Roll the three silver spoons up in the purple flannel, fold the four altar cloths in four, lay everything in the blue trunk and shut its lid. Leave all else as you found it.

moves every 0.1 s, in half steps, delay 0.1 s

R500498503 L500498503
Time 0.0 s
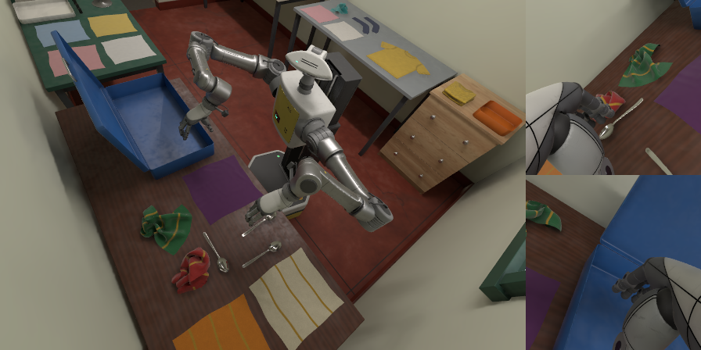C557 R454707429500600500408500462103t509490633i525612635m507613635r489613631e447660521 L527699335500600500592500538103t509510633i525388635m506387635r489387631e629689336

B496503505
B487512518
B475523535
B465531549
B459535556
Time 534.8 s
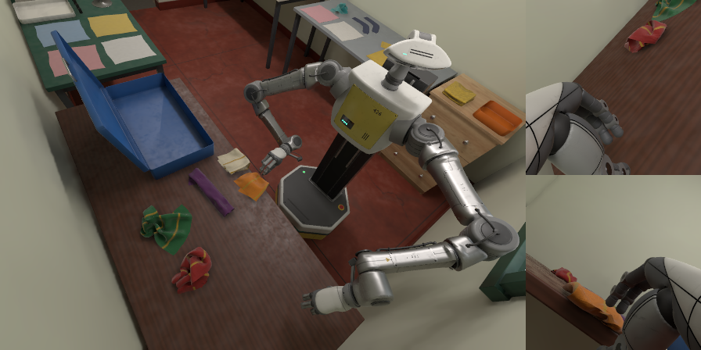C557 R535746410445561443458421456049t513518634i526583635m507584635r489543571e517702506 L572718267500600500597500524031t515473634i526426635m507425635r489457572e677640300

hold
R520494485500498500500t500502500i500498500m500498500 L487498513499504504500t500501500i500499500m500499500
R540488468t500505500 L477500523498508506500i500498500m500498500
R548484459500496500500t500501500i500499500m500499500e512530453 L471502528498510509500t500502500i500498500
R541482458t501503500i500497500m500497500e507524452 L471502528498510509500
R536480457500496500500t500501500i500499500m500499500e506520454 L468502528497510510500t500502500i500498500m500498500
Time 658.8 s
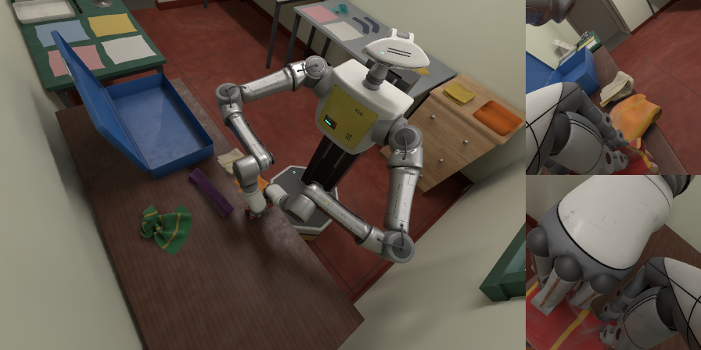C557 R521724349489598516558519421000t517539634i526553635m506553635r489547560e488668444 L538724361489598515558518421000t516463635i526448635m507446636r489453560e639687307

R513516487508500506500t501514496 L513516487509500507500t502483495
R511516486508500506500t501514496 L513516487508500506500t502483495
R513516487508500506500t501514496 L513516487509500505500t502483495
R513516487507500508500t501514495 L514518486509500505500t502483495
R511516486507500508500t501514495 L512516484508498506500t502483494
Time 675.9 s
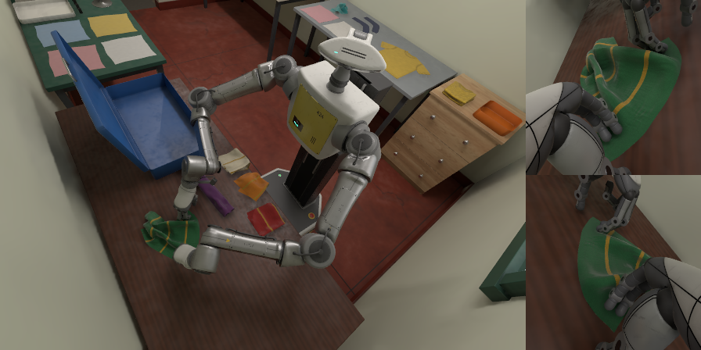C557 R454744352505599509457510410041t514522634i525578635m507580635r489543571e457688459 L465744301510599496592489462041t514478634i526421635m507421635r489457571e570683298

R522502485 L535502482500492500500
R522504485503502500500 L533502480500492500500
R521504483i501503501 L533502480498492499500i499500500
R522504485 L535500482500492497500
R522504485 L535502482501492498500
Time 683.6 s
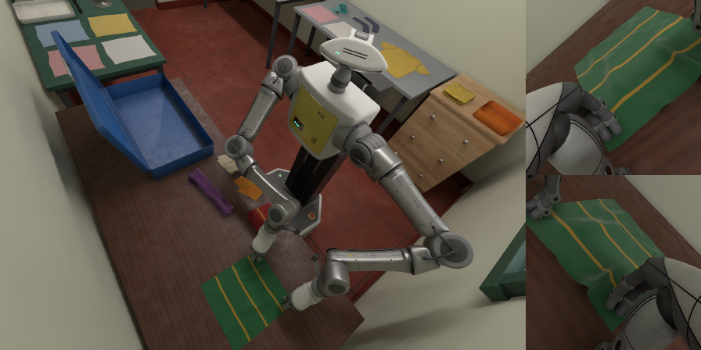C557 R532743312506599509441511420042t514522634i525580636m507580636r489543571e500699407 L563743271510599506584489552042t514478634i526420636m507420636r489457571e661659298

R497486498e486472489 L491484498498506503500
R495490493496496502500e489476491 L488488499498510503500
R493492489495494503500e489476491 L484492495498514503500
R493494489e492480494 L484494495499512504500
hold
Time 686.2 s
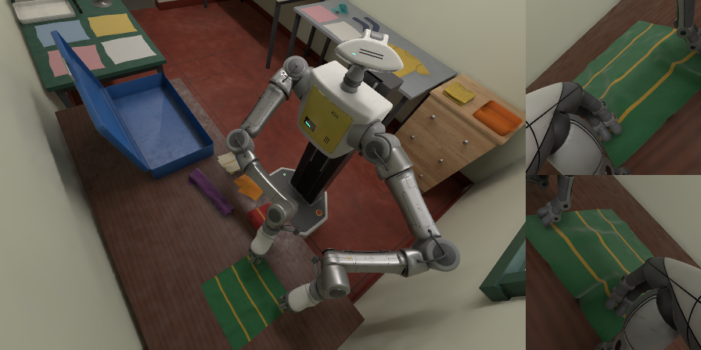C557 R530740309504600506444507417042t514522634i525580636m507580636r489543571e502691409 L558741269507600503589492544042t514478634i525420636m507420636r489457571e663676299

R448498505500504500500 L442498500499506502500 B484505512
R447498506500506500500 L440498501 B484506512
R447498506500506500500 L439496500500504500500 B484506512
R443498504500506500500 L437498499500506500500 B483505512
R443498504 L437496499499506502500 B483505513
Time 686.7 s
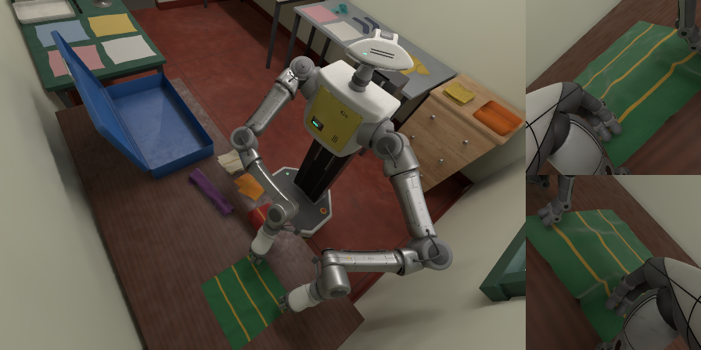C557 R530741309504600506444507417042t514522634i525580636m507580636r489543571e507690411 L559741269507600504589492544042t514478634i525420636m507420636r489457571e663682302

R444496507499504502500 L436496503499504502500 B483506513
R444496507499506502500 L438496502499504502500 B483506513
R443498504500506500500e483490509 L437498499500506500500 B483505512
R443498504500506500500e481486508 L439498500 B483505512
R444498507 L436496500497504500500 B484506512
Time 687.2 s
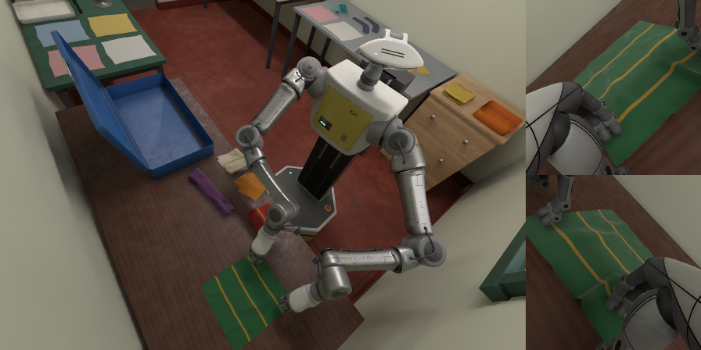C557 R530741309504600506444507417042t514522634i525580636m507580636r489543571e512688412 L559741269507600504589492544042t514478634i525420636m507420636r489457571e662685306

R447498506500504500500 L439496500497504500500 B484506513
R448498505500506500500 L442496500499506502500 B484505512
R449498503 L443498501 B484505512
R449496506499504502500 L443496501499504502500 B485505511
R451496507499504502500 L446496501498504499500 B486505511
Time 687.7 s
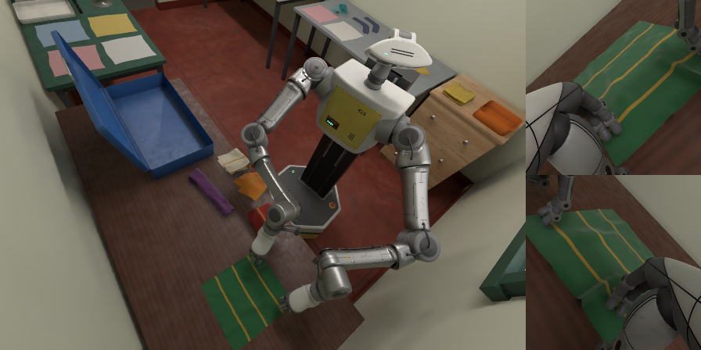C557 R530741309504600507445507417042t514522634i525580636m507580636r489543571e517686414 L559741269507600504589493545042t514478634i525420636m507420636r489457571e661687310

R453498504500504500500 L447498499498504499500 B486504510
R455500505498504499500 L450498502499504502500 B486504510
R458498505498504499500 L453496501499504502500 B487504510
R462496506500504500500 L458494502 B488504509
R465496503499504502500 L459498501500502500500 B489504508
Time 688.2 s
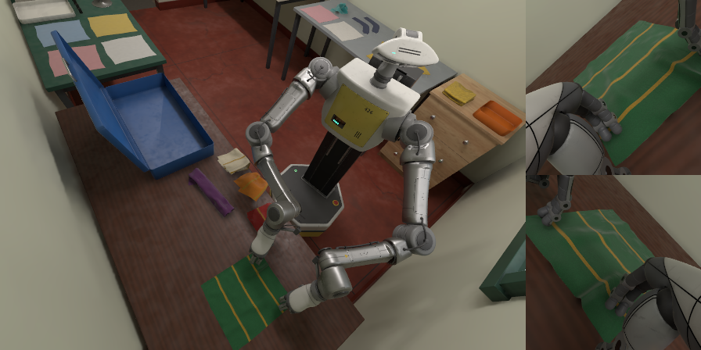C557 R531741309504600506445507417042t514522634i525580636m507580636r489543571e522685415 L559741269507600503589492544042t514478634i525420636m507420636r489457571e659686315

R466498504499504502500 L463500502500504500500 B490504507
R469498504 L466496501 B491503507
R473498505500502500500 L470496502497502500500 B492502506
R476498504 L472496503 B493502506
R479498504500502500500 L476496501499502502500 B494502505
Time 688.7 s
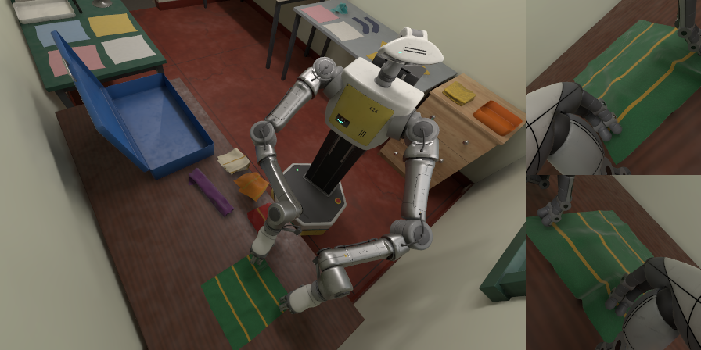C557 R531741309504600506445507417042t514522634i525580636m507580636r489543571e526685416 L559741270507600503589492544042t514478634i525420636m507420636r489457571e657685319

R485498503500502500500 L482498501500502500500 B495502504
R488498503 L486498502 B496502503
R489498504 L489496504 B497501502
hold
L498498503
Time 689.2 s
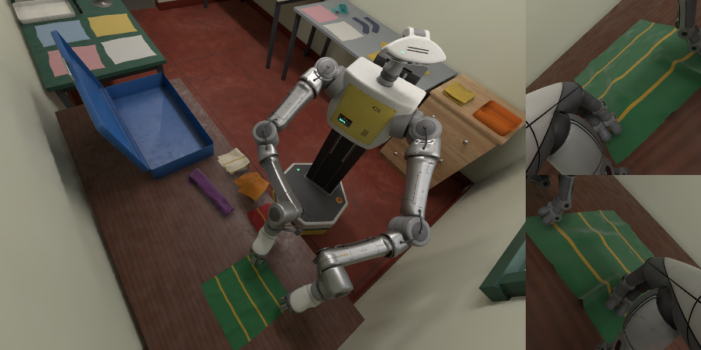C557 R531741309504600506445507417042t514522634i525580636m507580636r489543571e527685416 L559741269507600503589492545042t514478634i525420636m507420636r489457571e656685321

hold
R499498502
hold
hold
hold
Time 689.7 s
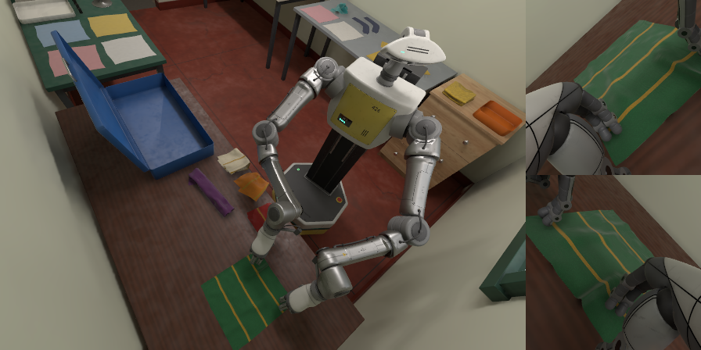C557 R530741309504600506445507417042t514522634i525580636m507580636r489543571e527684416 L559741269507600503589492545042t514478634i525420636m507420636r489457571e656685321

R495504503501500498500 L495502503501500498500
R490508503502500497500 L489506504
R488512503502500497500 L486508504501502496500
R489510504502500497500 L486508504501502496500
R493506502 L491504505
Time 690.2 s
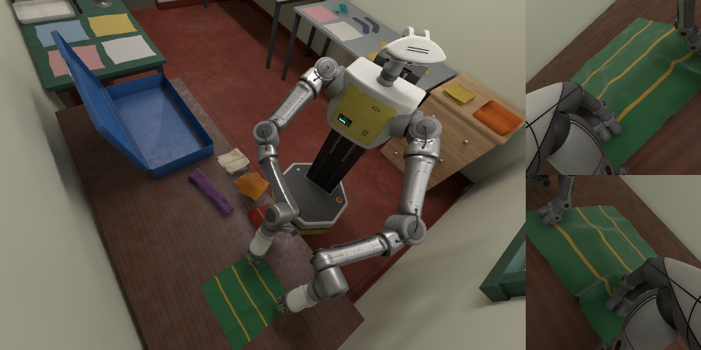C557 R528743309506599508445510417042t514522634i525580636m507580636r489543571e528685416 L557743270509599504589490544042t514478634i525420636m507420636r489457571e651684322

hold
hold
hold
hold
R499500504 L500500503
R501502506 L500502503
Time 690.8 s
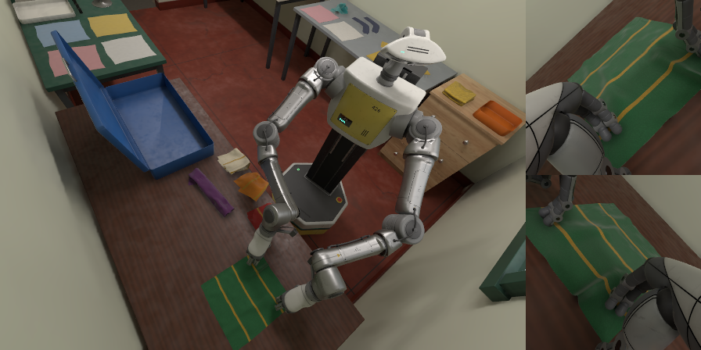C557 R528743309506599508445510417042t514522634i525580636m507580636r489543571e528685416 L556743270509599504589490544042t514478634i525420636m507420636r489457571e651684323

R502502504 L500502503
R500502503i501500500 L502502504i500500499
R500502503 L502504504
hold
hold
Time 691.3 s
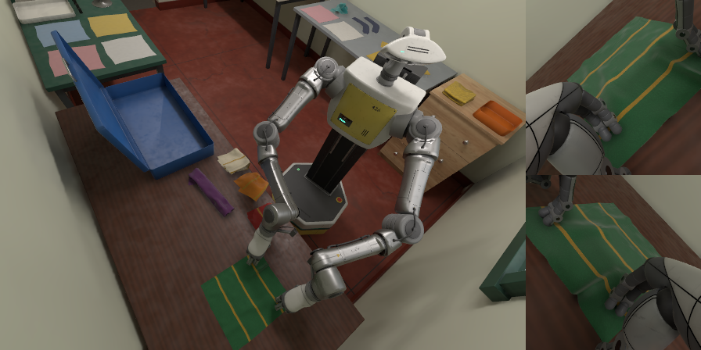C557 R528744309506600508445510417041t514522634i526579635m507580635r489543571e528685416 L556744270509600504589490544041t514478634i525420635m507420635r489457571e651685323

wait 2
R507502508m500499500 L508502506
R516502515503500500500 L521502512501500498500i500500501
R525500520 L532500518
R528500522 L536500518
R528500522m500501500 L534502519
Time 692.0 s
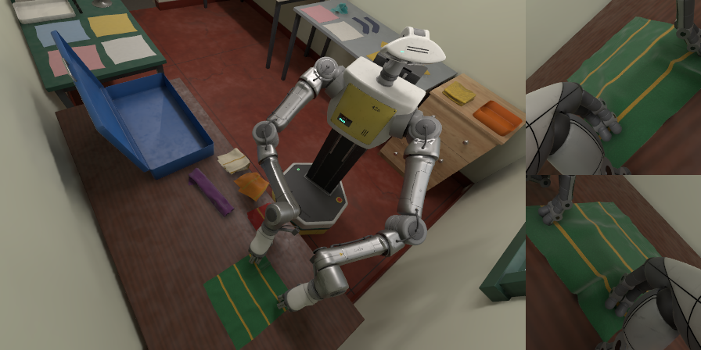C557 R531744312506599509445510417041t514522634i526580635m507579635r489543571e527687418 L560744272509600504589490544042t514478634i525420636m507420636r489457571e658687322

R525500523 L534500519
R525500523 L532500520
R528500522 L531500522i501501500
R528500522i499500500 L531500522
R528498522 L531500522
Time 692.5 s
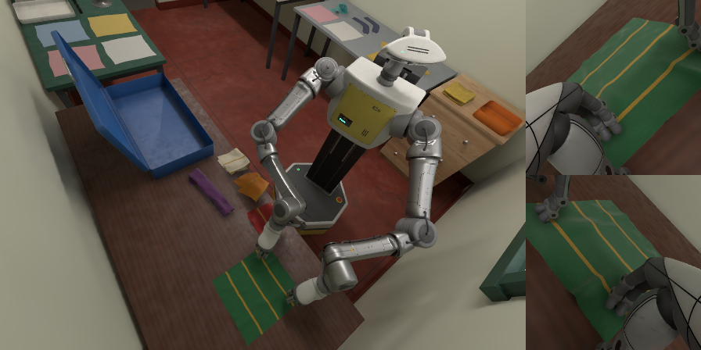C557 R538744317506599509445510417042t514522634i526580636m507580635r489543571e526690421 L568744276509599504589490544042t514478634i526420636m507420636r489457571e669689321

R527498524 L531500522501500498500
R527498524 L530500524i499501499
R528500522 L530500524
R528502522 L530500524
R528504522i501500500 L530500524i500499500
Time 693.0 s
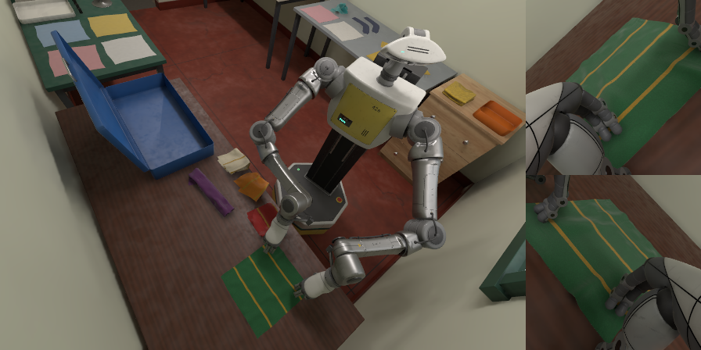C557 R546744322506599509445510417042t514522634i525580635m507580635r489543571e525693424 L576744282509599505589490544041t514478634i526421635m507420635r489457571e678690321

R527506524 L528500522
R529504525 L528500522
R529502525503502500500 L528500522
R527500524i500499500 L530500524501502498500
R528500522m500499500 L530500524
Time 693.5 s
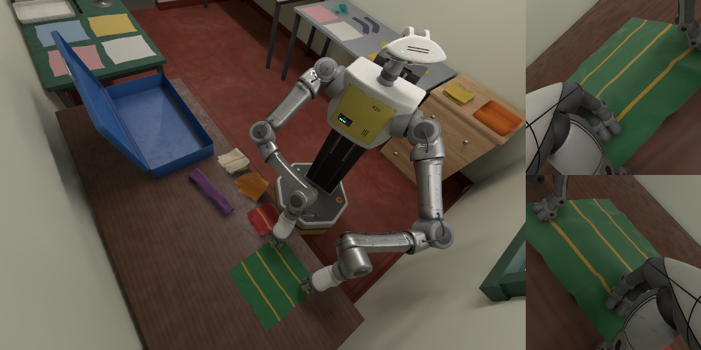C557 R553744328505599509444510418042t514522634i526580635m507580635r489543571e526696425 L583744287509599505589490544041t514478634i526421635m507420635r489457571e687691322

R530500524 L530500524
R530500524 L528500522
R530500524 L528500522i500500501
R530498524 L528500522
R530500524m500501500 L530500524
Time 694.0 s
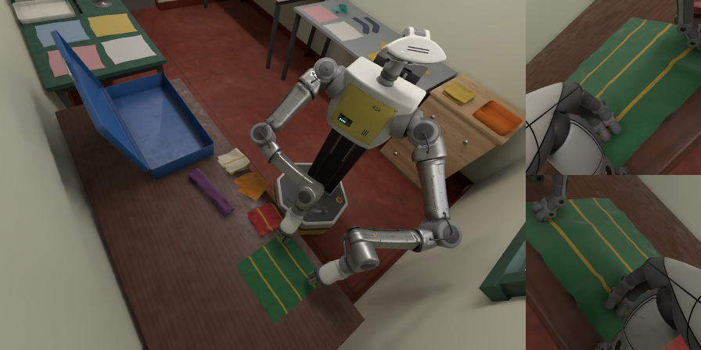C557 R561744333505599509444511418041t514522634i526579635m507579635r489543571e527699427 L591744292510599504590489543042t514478634i526420636m507420635r489457571e696691323

R530500524 L530500524501502498500
R524498519 L524500519
R511500511
hold
Li500501499
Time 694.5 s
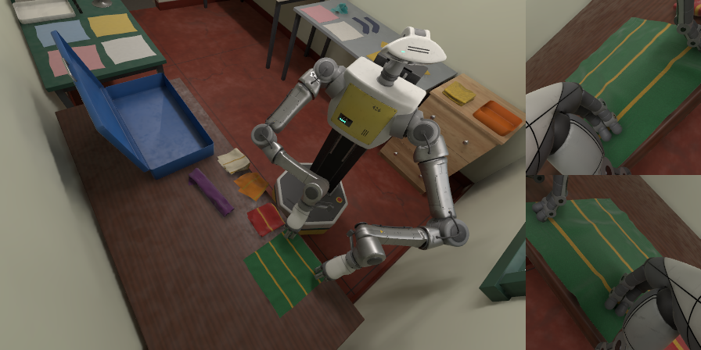C557 R566744337506599509444511418042t514522634i526579635m507580635r489543571e528701428 L596744296510599505590489542042t514478634i526420636m507420636r489457571e701691324

hold
R503500505497496500500i500501500 L505502507498504503500
R510502513492492504500 L514502511497510508500
R516504518487492507500 L520504513494510513500
R516506518484496510500 L519504512492506517500
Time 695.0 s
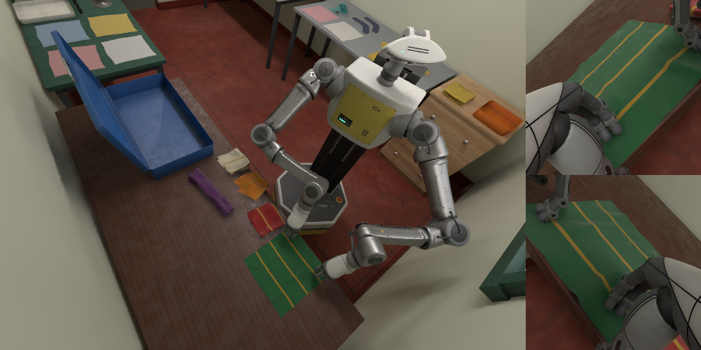C557 R567744338504600506447507416042t514522634i526580635m507580635r489543571e527702430 L598744297506600503592493539041t514478634i526421635m507420635r489457571e706691326

R512508514481498511500m500499500 L516506512491502521500
R509508512477500513500 L513508510490500525500
R509508512476500514500e501518518 L511508509490500525500
R509510512476500514500i500499500e502516517 L511508509490500525500m500501500
R507510511476500514500 L509510507490500525500
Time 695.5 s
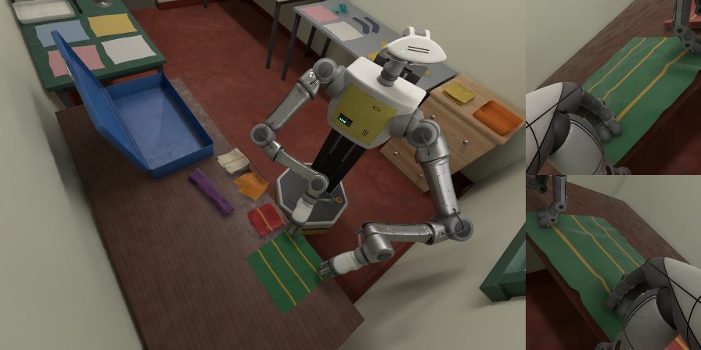C557 R570746340492599487448485416042t514522634i526580635m507580635r489543571e527707435 L601746299486599494592515537042t514478634i526421635m507419635r489457571e717698335

R507510508477500513500 L509510507490500525500
R507510508477500513500 L508510506490500525500
R505510507479500514500 L508510506490498525500
R505510507479500514500 L506510505489498524500m500502500
R505510507477500513500e507514511 L506508505489500524500
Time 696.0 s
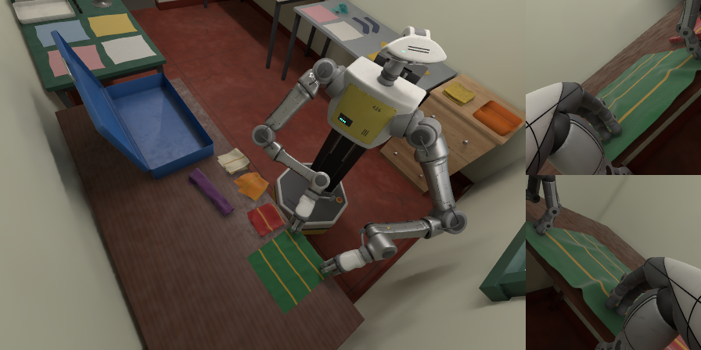C557 R571747341480592467452462421042t514522634i526579635m507581635r489543571e529713439 L602748300464592486585539535042t514478634i526421635m507419635r489457571e724710347

R505510507476500514500e507512508 L505508504490500525500
R503510505476500514500m500498500 L505510504490500525500
R503508505477500513500 L503510505489500524500
R503508505477500513500m500497500 L505510507489500524500
R503508505477500513500 L505508507490500525500m500502499
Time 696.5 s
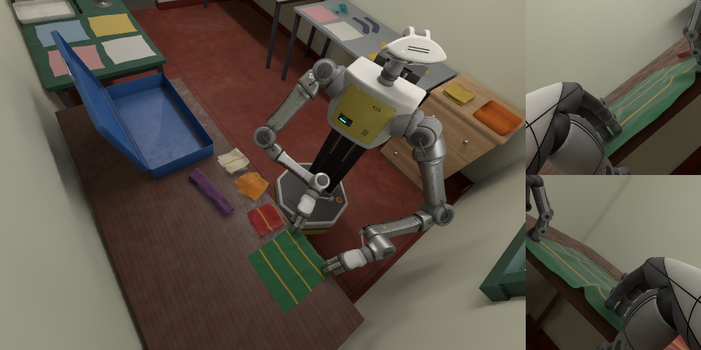C557 R572749341469581450458441431042t514522634i526579635m507581636r489543571e531716442 L602749300445581478575559530042t514478634i526421635m507420636r489457571e726720360

R503508505476500514500 L505508504490498525500
R502508504476500514500e511508499 L503508502490498525500m500502499
R502508501477500513500e512506494 L502508501489500524500m500501500
R500508500477500513500e512506494 L499508502489500524500
R500508500479500514500 L499508502490500525500
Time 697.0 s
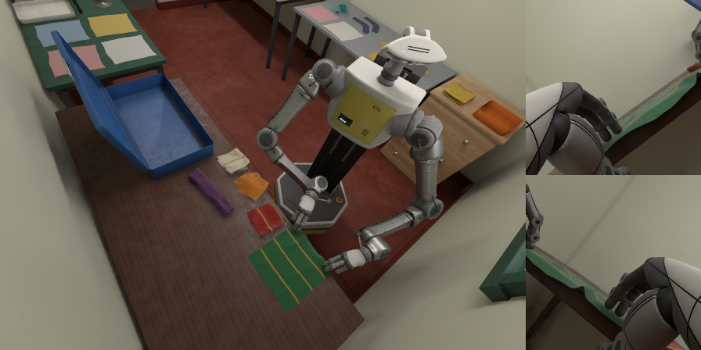C557 R572751341460564435466423446041t514522634i526579635m507579636r489543571e535719442 L602751300429564471560577524041t514478634i526421635m507421635r489457571e723728370

R499506502483500512500 L500506503492500519500
L499504502495500509500
Rm500499499 Lm500500501
hold
Li500500501m500501500
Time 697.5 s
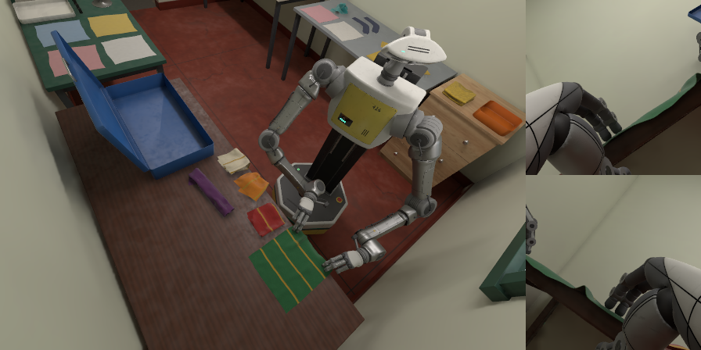C557 R572751341456555429471416453041t514522634i526579635m507579635r489543571e536720441 L602752300422554468550584520042t514478634i526420635m507420636r489457571e721730372

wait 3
Rm500499500
Rt500502500i500498500m500498500 L500498503t500498500i500504499m500503499
R502498501t500503500i500499500m500499500 L500496503m500502499
R502496501t501508499i499497500m500497500r500501498 L500494503t500494499i500505499m500504499r500500498
R502496501t500503500i500497500r500500501 L500494503t500498500i500504500m500503500r500499500
R502494501t501504500i500495500m500495500r500500501 L500492503t500497500i500505500m500504500r500500501
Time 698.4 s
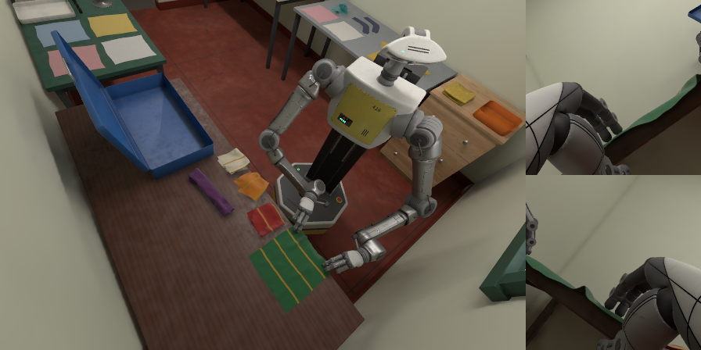C557 R572751341456555429471416453034t515527634i525578635m507578635r489544570e536720441 L602751300422555469551584520035t515474634i526423635m507423635r489456570e722730372

R502494501i500495500m500495500 L500492503i500505500m500504500r500500501
R502494501t501503500i500495500m500495500 L499492502t500497500i500505500m500504500
R499494502t499500500i500499500m500499500 L497494500t500497500i500504500m500504500
R497494500t500505499i500497499m500497499r500500498 L496492502t500497501i500505500m500504501
R497494498t500501500i500497500m500498500r500500499 L496492502t500497501m500504501
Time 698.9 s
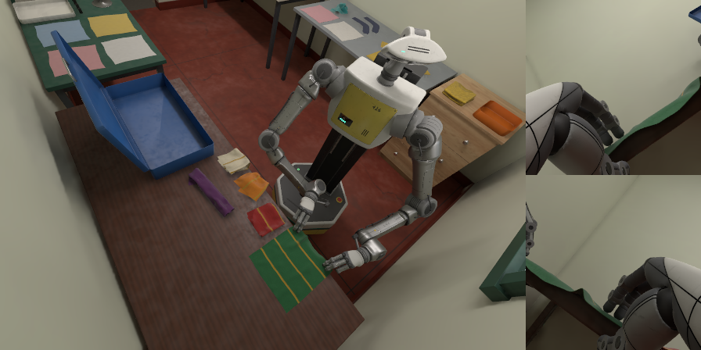C557 R572750341456555429471416453027t515530634i526573635m507573635r489543571e536720441 L602750300422555469551584520026t515471634i526429636m507429635r489456572e722730372

R498492499t501503500i500495500m500495500r500500501 L497494500t501496500i500505500m500505500
R498492499i500496500m500496500r500500501 L496494499t500498499i499502499m500502499
R497492500t500503500i500495500m500495500 L497492500t501493498i499504499m500504498r500500498
R497494500t500503500i500496500m500495500 L496492502t500499500i500503500m500502500r500500499
R499494502t500503500i500495500m500495500 L498492503t500498501i500503501m500504501r500500501
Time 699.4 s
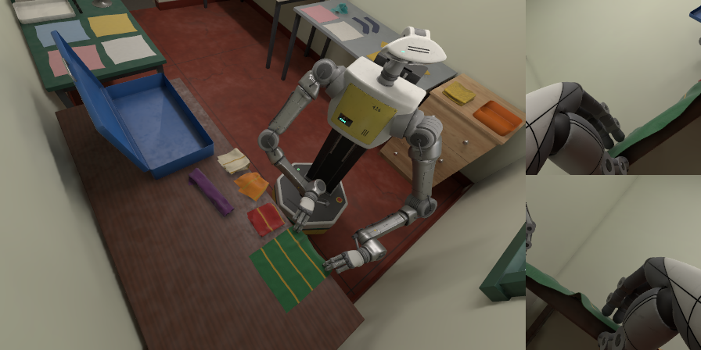C557 R571749340456555429471417453016t516534634i526566636m507566635r489543571e536719441 L601749300422555469551584521014t516465633i525434635m507434635r489456570e721730371

R502492501t500503500m500496500 L498492503t500499501i500503500m500503501r500500501
R502492501t500503501i500496500m500496500 L500492503t501496500i500504500m500505500
R499492502t500503500i500497500m500497500 L500492503t501495500
R499494502t501504500i500496500m500496500 L500494503t500496499i500502499m500502499
R499494502t500501500i500494500m500495500 L499494502t501493498i499504499m500504499r500500498
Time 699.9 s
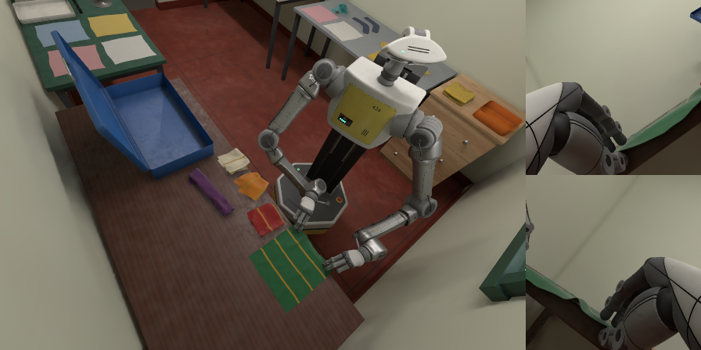C557 R572747340456555429471417453007t516537635i526561636m507561635r489543571e535719441 L601747300422555469551584520005t517461634i526439635m507439635r489456571e721729371

R500492500m500495500 L499492502t500498500i500504500m500503500r501500500
Ri500494500m500495500 Lt500498501m500504501r500500501
Ri500494499m500494500 Li500504500m500504500r500500501
Rt501505499i499498499m500499499 Lt501497500i500505500m500505500
Rt501510498i498497499m500497498r500500498 Lt501495500i500505500m500506500
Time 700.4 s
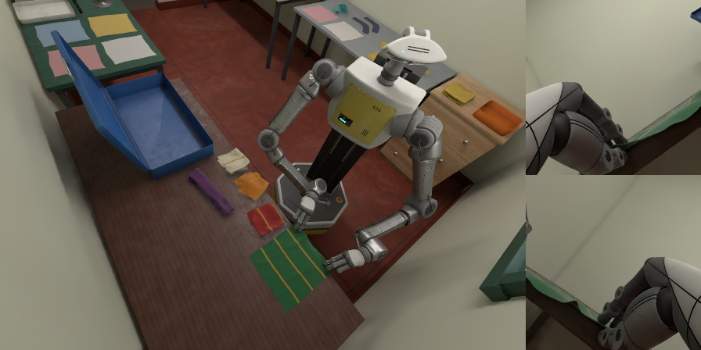C557 R572746339456555429471416453001t516536635i526553636m507554636r489543571e535718440 L601746300422555469551584520000t517459635i526444636m507444636r489456571e721729371

Rt501512497i498496498m499496497r500500497 Lt501494500i500506499
Rt501512497r500500497 Lt501496499i499503499m500503498
Rt501511497r500500497 L498500503t501490497i498506498m499507497r500500499
Rt501511497m500497499r500500497 Lt502485495i498507497m499509495r500500497
Rt501511497r500500497 L499500502t502482495i498509497m499510496r500500497
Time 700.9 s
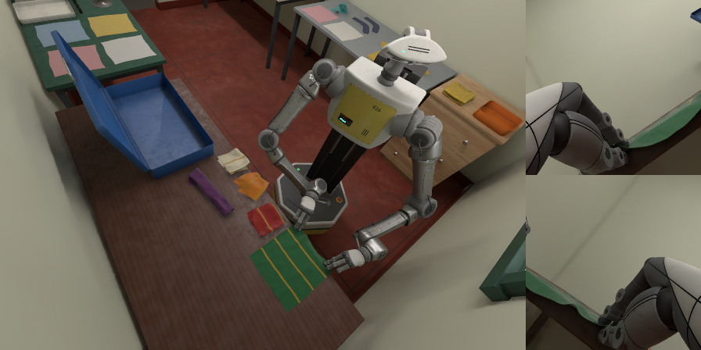C557 R572746339456555429471416453000t516538635i525552635m506553635r489544567e535718440 L600746300422555469551584520000t517459636i526446636m508446637r489456570e721729371

Rt501511497r500501498 Lt502482494r500500497
Rt501511497 Lt502486496i497507498m498508496r500500497
Rt501511497r500501499 Lt502488496m498507496r500500497
Rt501511497 Lt502487496r500500497
Rt501511497 Lt502487496r500499498
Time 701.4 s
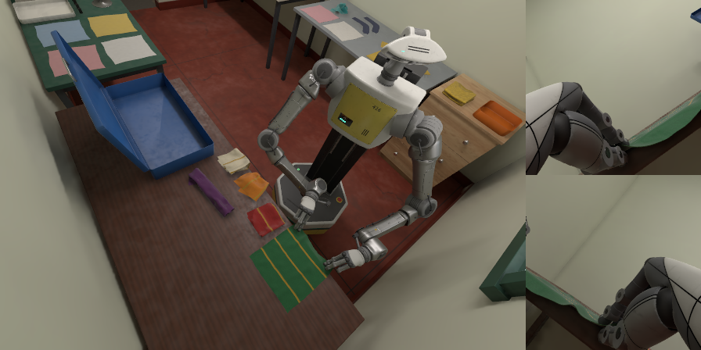C557 R572746339456555429471416453000t516538635i525552635m507553635r489545564e535718440 L601746300422555469551584520000t517459636i526447635m508446637r489456565e721729371

Rt501511497 Lt502487496
Rt501511497 Lt502487496
Rt501511497 Lt502487496
Rt501511497 Lt502487496
Rt501511497 Lt502487496
Rt501511497 Lt502487496
Rt501511497 Lt502487496
R499500502t501511497 L499498502t502487496
R499496502t501511497 L499496502t502487496
R500494503t501511497m500497499 L500494503t502487496
R500492503t501511497 L500492503t502487496
R500492503t501511497 L500490503t502488496i499505498
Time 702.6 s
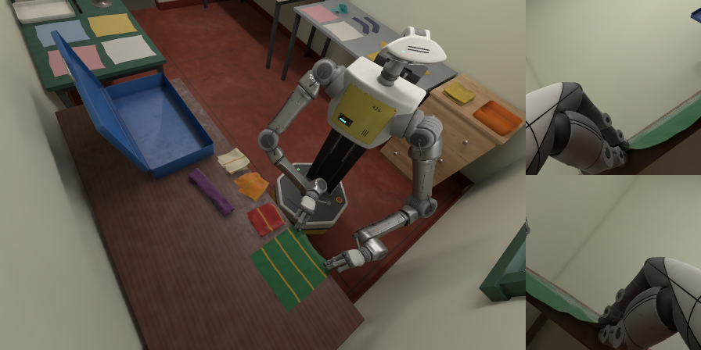C557 R572745339456555429471416453000t516538635i525552635m507553635r489545564e535718440 L601746300422555469551584521000t517459636i526447635m508446637r489455564e722729371

R500492503t501512497i499497499m499497499r500501499 L500490503r500499499
R500492503t501509498i500498500m499498499 L500490503t502488496
R500490503e497492495 L500490503t502487496
R500492503m500498499r500499500 L500492503t502487496r500500499
Lt502486496
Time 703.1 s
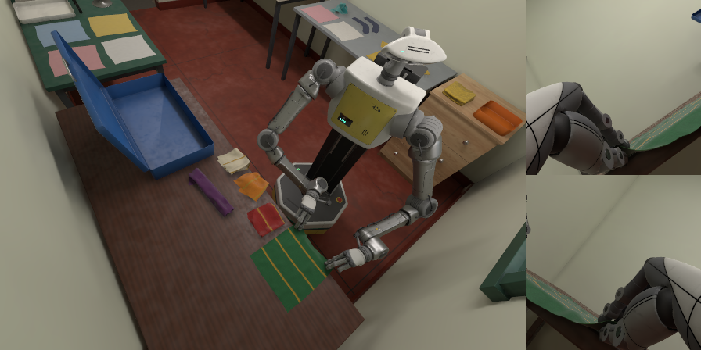C557 R572743340456555429471416453000t517540635i526554636m506553635r489546563e534717440 L601744300422555469551584521000t517460636i526449635m508447636r489454563e722729371

Rt501507498 Lt502486496
Rt501507498 Lt502486496r500499499
Rt501507498r500500501 Lt502486496
Rt501507498 Lt502485496m498506497
Rt501507498 Lt502485496i498504499r500500499
Rt501507498 Lt502485496
Rt501507498 Lt502485496i498505498m500506497
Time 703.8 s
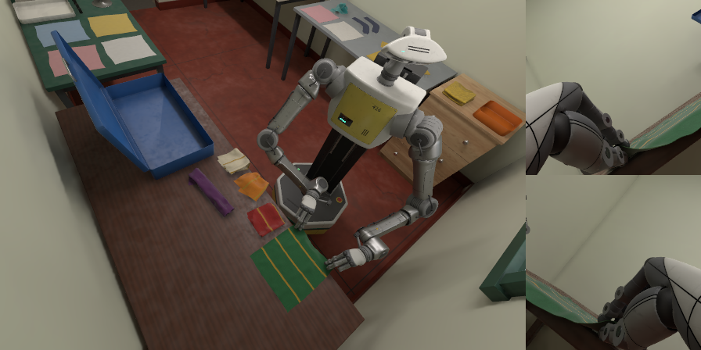C557 R572743340456555429471416453000t517540635i526554636m507553635r489545564e534717440 L601744300422555469551584520000t517458636i527447636m506447636r489454561e722729371

Rt501507498 Lt502486496
Rt501507498 Lt502486495i497507497
Rt501507498 Lt502486495
Rt501507498 Lt502486495m499507496
Rt501507498 Lt502485495r499499499
R497490500501500498500t501507498 L499490502501500498500t502485495i498508497
R492480497507502495500t501507498 L494478498503498492500t502485495
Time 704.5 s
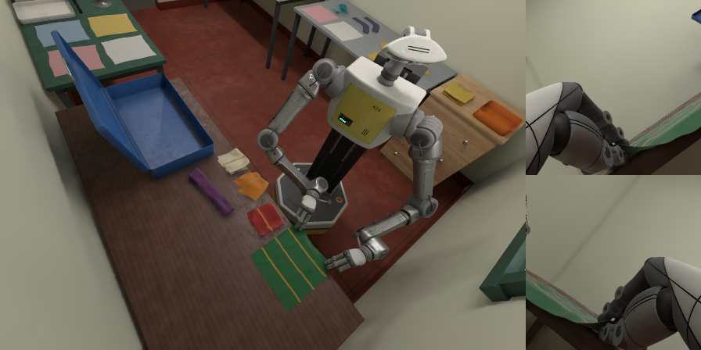C557 R572743340456555429471417453000t517540635i526554636m507553635r489545564e534717440 L601744300422555469551584521000t517458635i526446636m507447636r489453560e722729371

R489472494511502493500t501507498 L492470494504498488500t502485495i497508497
R489470494511502493500t501507498 L492470494504498488500t502484495
R489470491511502493500t501507498 L491470495504498488500t502484495
R489472491511502493500t501507498 L488470496504498488500t502484495
R488470493511502493500t501507498e486482489 L488470493506498487500t502484495
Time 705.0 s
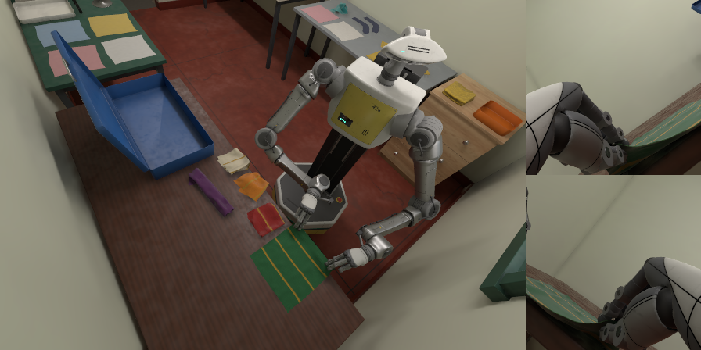C557 R569737337459564435465423446000t517540635i526554636m507553635r489545564e531714439 L599737298429563470558577525000t517458635i526446636m507447636r488453560e722726366

R488472493511500493500t501507498e483480489 L488472493506500487500t502484495
R486472492511500493500t501507498e485480490 L487470494504500488500t502484495
R486472492511500493500t501507498 L488470493504500488500t502484495
R486470492511500493500t501507498 L485470493506500487500t502485495
R486472492511500493500t501507498 L485472490506500487500t502485495
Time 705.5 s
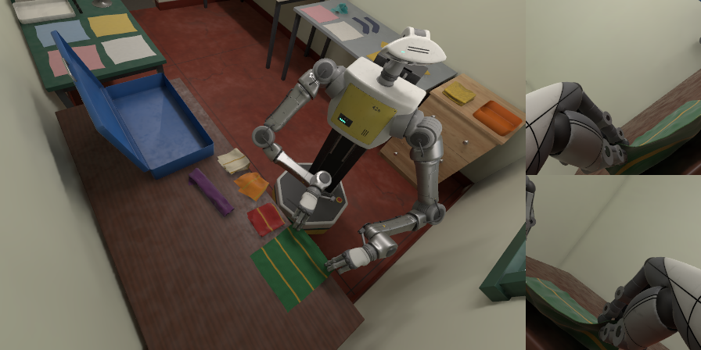C557 R566731335463573442461431439000t517540635i526554636m507553635r489545564e528709437 L596731296437572473567569529000t517457636i526446636m508447636r488453560e721720356

R483474492512500491500t501507498 L482474491506500487500t502485495
R482476491512500491500t501507498 L482474491506500487500t502485495
R481476488513500493500t501507498 L482474491507500485500t502485495
R481476488515500491500t501507498e488472486 L480476490507500485500t502485495
R481478488516500490500t501507498e488472486 L481478488506500482500t502485495
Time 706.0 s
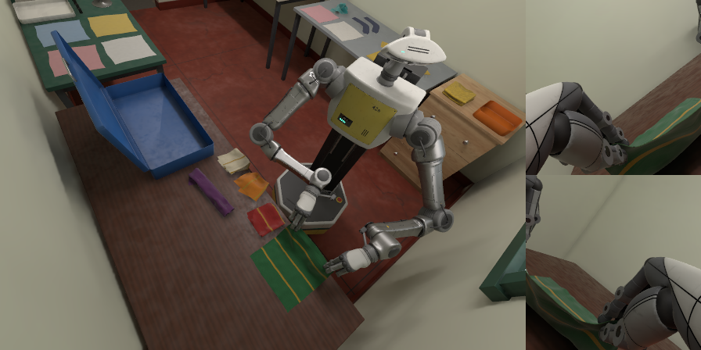C557 R562725332469581451456442431000t517540635i526554636m507553635r489545564e524704435 L591725293447581477575558532000t517457635i526446636m508447636r488453560e717711344

R481480488516500490500t501507498e488474486 L480480487506500482500t502485495
R480482487516500490500t501507498e490476487 L478480485508500481500t502485495
R477482484516500490500t501507498e491472485 L476482486508500481500t502485495i497509497
R481484488512500491500t501508498i499496499 L482484491507500485500t502485495
R491492498507500495500t501509497i498495498m500497498r500501499 L491490498t502485495
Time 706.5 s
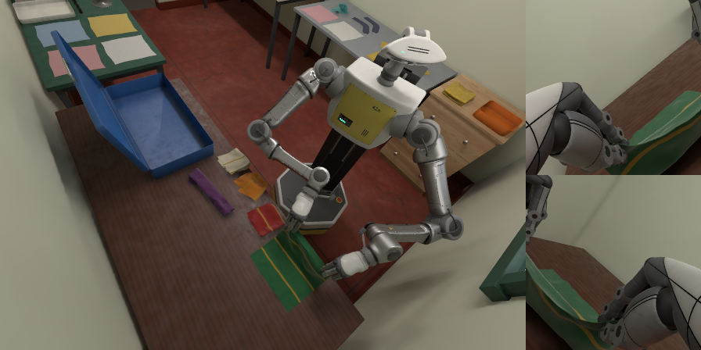C557 R557721328477590464451457424000t517540635i526554636m507553635r489545564e522697431 L586721289461590483583543536000t517457635i526446636m508447636r488453560e710699332

Rt501508498i498496499 Lt502484495
Rt501507498m500497499r500500499 Lt502484495
Rt501507498 Lt502484495
R499498502t501507498 Lt502484495
Rr500500501 Lt502484495
